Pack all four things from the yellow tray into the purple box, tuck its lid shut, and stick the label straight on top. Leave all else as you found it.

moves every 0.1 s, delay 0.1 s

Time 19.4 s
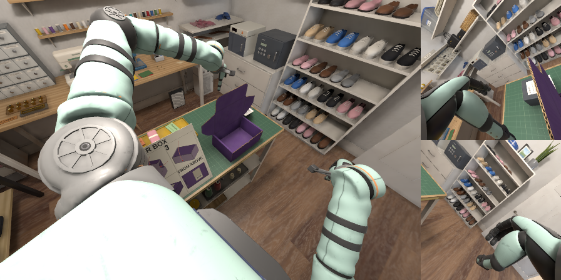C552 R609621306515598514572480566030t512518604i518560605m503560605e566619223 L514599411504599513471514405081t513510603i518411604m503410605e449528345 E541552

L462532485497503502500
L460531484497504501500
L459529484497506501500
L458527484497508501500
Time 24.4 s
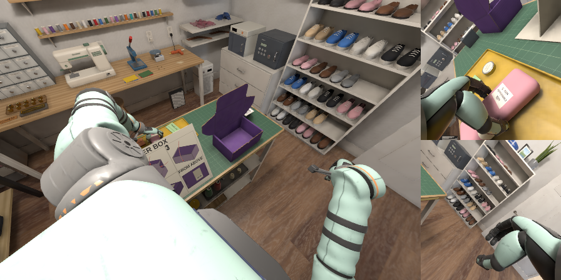C552 R609621306515598514572480566030t512518604i518560605m503560605e567619222 L423670381497600496416496446050t513491605i518429605m504428605e421568333 E541552

L504458502500492500500
L507458504500486499500
L509464505500483499500
L510469506500482500500
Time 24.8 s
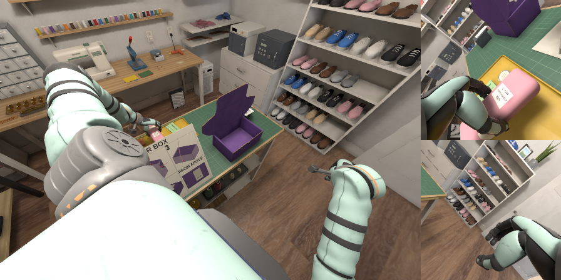C552 R609621306515598514572480566030t512518604i518560605m503560605e567619223 L425653383498600497426496433050t513491605i518429605m504428605e416550332 E541552

L513471505500481500500
L517470503500481499500
L523467499500483499500
L529464496500483500500
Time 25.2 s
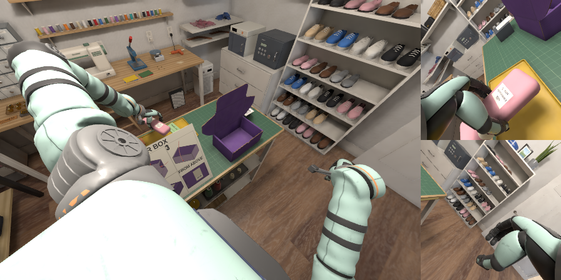C552 R609621306515598514572480566030t512518604i518560605m503560605e567619223 L432641386499600496448496415050t513491605i518429605m504428605e413538328 E541552

L535464491499484500500
L539465487500487500500
L542466485500490500500
L543467485500491500500
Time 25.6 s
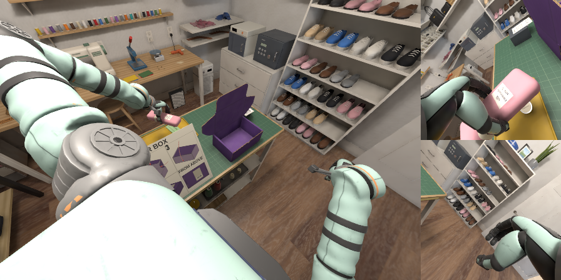C552 R609621306515598514572480566030t512518604i518560605m503560605e567619223 L448625382500600496468496405050t513492605i518429605m504428605e410528322 E541552

L542469485500491500500
L542469485500491500500
L543468485500492500500
L543468484499492500500
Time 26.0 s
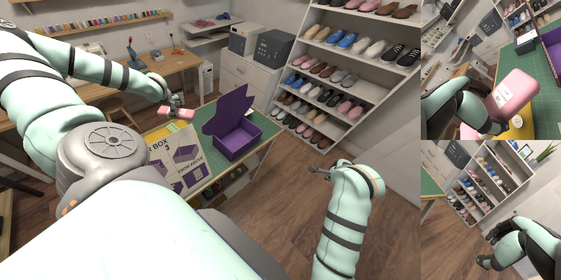C552 R609621306515598514572480566030t512518604i518560605m503560605e567619223 L467612376501600496482497402050t513492605i518429605m504428605e410526321 E541552

L542468484499492500500
L543468484500492500500
L543468484500492500500
L543469485500492500500
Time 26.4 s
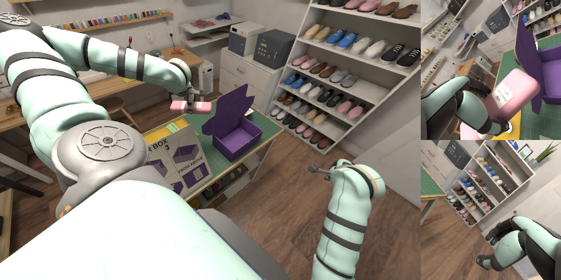C552 R609621306515598514572480566030t512518604i518560605m503560605e567619223 L486598370502600496495496400050t513492605i518429605m504428605e415527327 E541552

L542469485500491500500
L543469485500491500500
L545472485500491501500
L547477488500490501500
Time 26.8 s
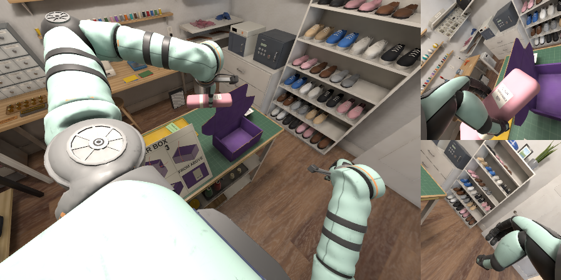C552 R609621306515598514572480566030t512518604i518560605m503560605e567619223 L505585364502600496508496400050t513492605i518429605m504428605e429529338 E541552

L548493494500488500500
L546511501501486500500
L536528509501487500500
L525540514500489499500
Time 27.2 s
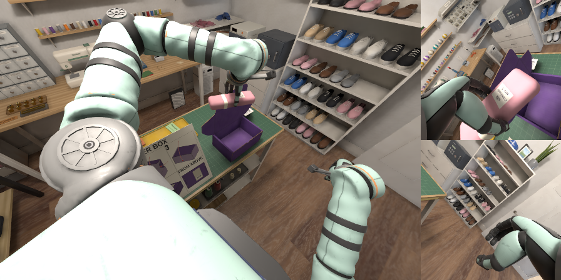C552 R609621306515598514572480566030t512518604i518560605m503560605e566619223 L525586363502600496527496404050t513492605i518429605m504428605e454530347 E541552

L517546517500490499500
L512547518501491499500
L511548518501491499500
L512549518501491499500
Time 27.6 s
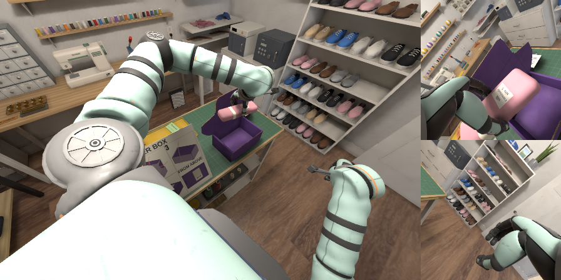C552 R609621306515598514572480566030t512518604i518560605m503560605e566619222 L533606371503600496541495409050t513492605i518429605m504428605e468541349 E541552

L512549519501492499500
L512549518501492499500e523541493
L510549516501493500500e524540490
L507549513501494500500
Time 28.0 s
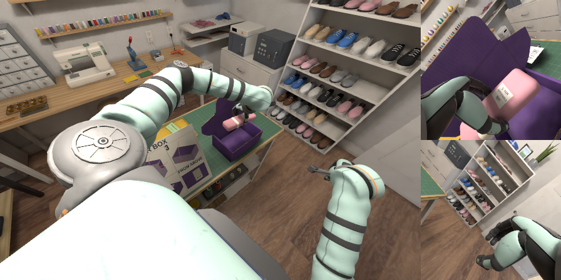C552 R609621306515598514572480566030t512518604i518560605m503560605e566619222 L539628379503600496553495415050t513492605i518429605m504428605e479557348 E541552

L503547508502496499500
L500545504
L498544502501500499500
L498544501
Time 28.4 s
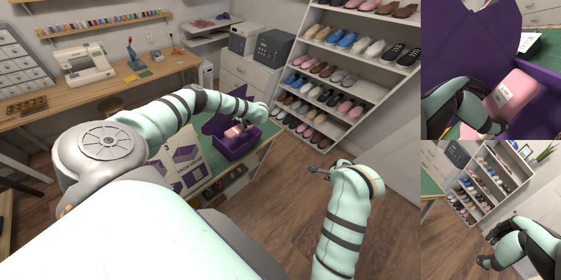C552 R608621306515598514572480566030t512518604i518560605m503560605e566619222 L541649383503600497557496418050t513492605i518429605m504428605e489571342 E541552

L498544500
L497542499
L497531499
L497519500
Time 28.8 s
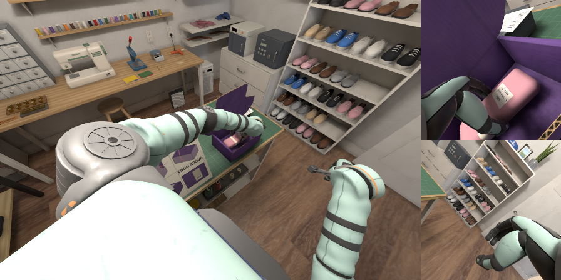C552 R608621306515598514572480566030t512518604i518560605m503560605e566619222 L541668383504600497558495418050t513492605i518429605m504428605e497583333 E541552

L497509500
hold
hold
hold
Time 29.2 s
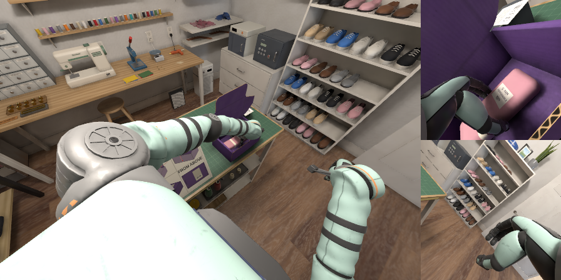C552 R608621306515598514572480566030t512518604i518560605m503560605e566619223 L541671383504600497557496418050t513492605i518429605m504428605e501587328 E541552

hold
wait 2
L498498498
hold
hold
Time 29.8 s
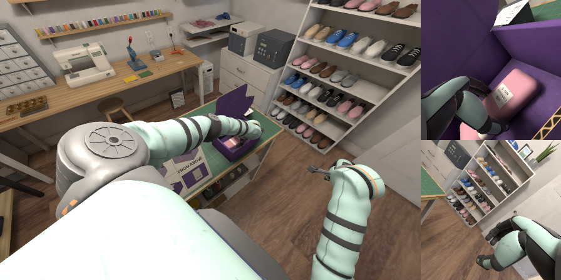C552 R608621306515598514572480566030t512518604i518560605m503560605e566619223 L541672383504600498557496418050t513492605i518429605m504428605e500587328 E541552

hold
L499497499t501491500i499505500m500503500
L499496498t499500500i500501500m500501500
Lt500501500i500499500m500499500
L498493498t500501500i500498500m500498500
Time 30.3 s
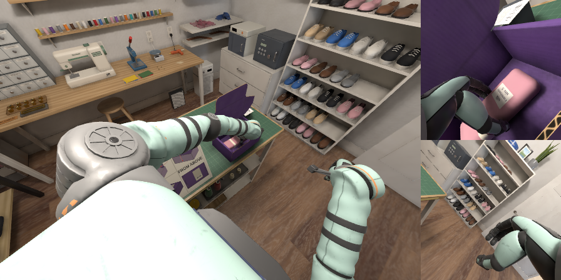C552 R608621306515598514572480566030t512518604i518560605m503560605e566619223 L541671383504600498557496418052t513493605i518428605m504428606e500587329 E541552

L498478498t500501500i500497500m500497500
L499461498t500502500i500497500m500497500e480474526
L499451499t500509500i500492500m500492500e481468526
L499447499t500513500i500488500m500488500e484468522
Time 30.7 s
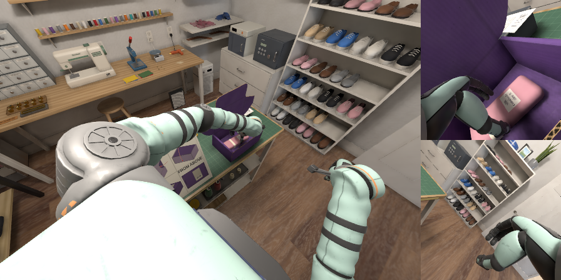C552 R608621306515598514572480566030t512518604i518560605m503560605e566619223 L540663383504600498557496418057t513495605i518426605m504425606e493581336 E541552

L499444497500501501500t500514499m500487500
L498444494500503501500i500493499
L496445491499505501500i500497499
L494446488499506501500
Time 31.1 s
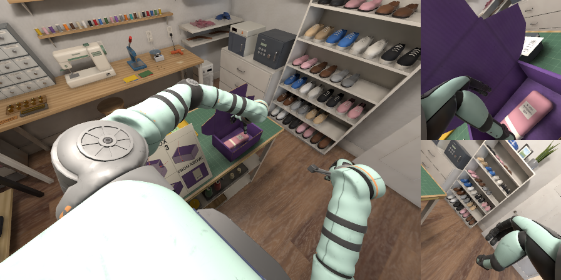C552 R608621306515598514572480566030t512518604i518560605m503560605e566619223 L540639382504600499555497417081t513509604i518413605m504412606e484566345 E541552

L492447487500507501500
L492447486500508502500
L492447486500508502500
L493447486499508502500
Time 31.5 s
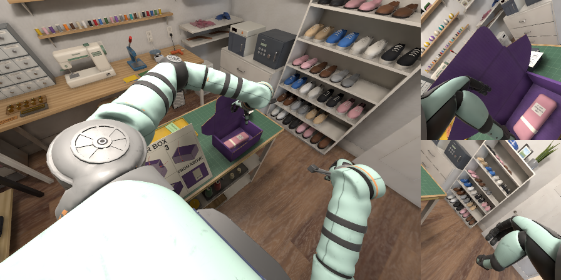C552 R609621306515598514572480566030t512518604i518560605m503560605e566619223 L537617377503600499546498411081t513510603i518413605m504411606e475552349 E541552

L493447486499509502500
L492447486500509502500
L489447486500509502500
L484451488500510502500
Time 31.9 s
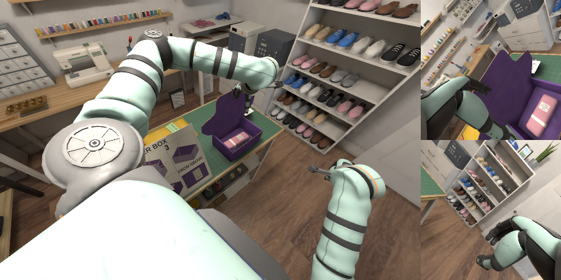C552 R609621306515598514572480566030t512518604i518560605m503560605e566619223 L533594371501600499534499406081t513510603i518413605m504411606e467538349 E541552

L472464494500511502500
L460480500500513502500
L455500507500512502500
L455517512500509502500
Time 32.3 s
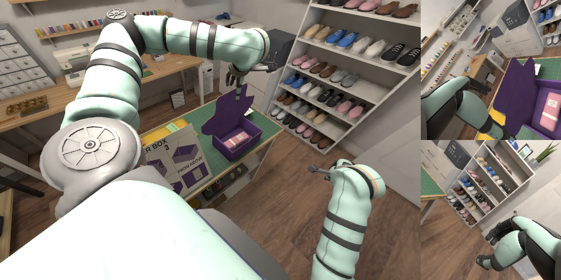C552 R608621306515598514572480566030t512518604i518560605m503560605e566619223 L521579369499600500517500401081t513510603i518413605m504411606e451530347 E541552

L458526514500507501500
L461529514500506501500
L462530514500506501500
L462530513500507501500
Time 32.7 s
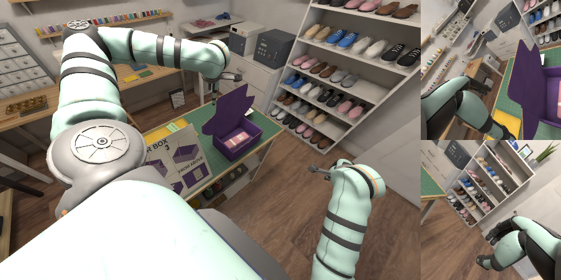C552 R609621306515598514572480566030t512518604i518560605m503560605e567619223 L503590375497600500505500400081t513510603i518413605m504411606e433534341 E541552

L461530513500507501500
L460529514501506500500
L460530514501506500500
L461530514501506501500
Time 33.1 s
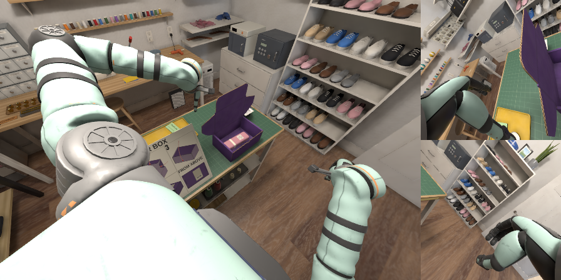C552 R609621306515598514572480566030t512518604i518560605m503560605e566619223 L485604382496600501494500400081t513510603i518413605m504411606e420534333 E541552

L461530514500507501500
L462530514500507500500
L462530513501506500500
L461529513501506500500
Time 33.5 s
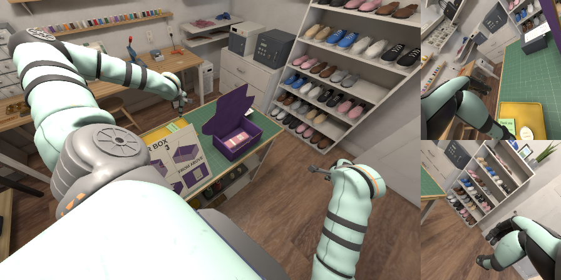C552 R609621306515598514572480566030t512518604i518560605m503560605e567619223 L468619389494600501484500401081t513510603i518413605m504411606e416534329 E541552

L461530514501506500500
L462530514501507501500
L463532515501509501500
L467533516501510501500
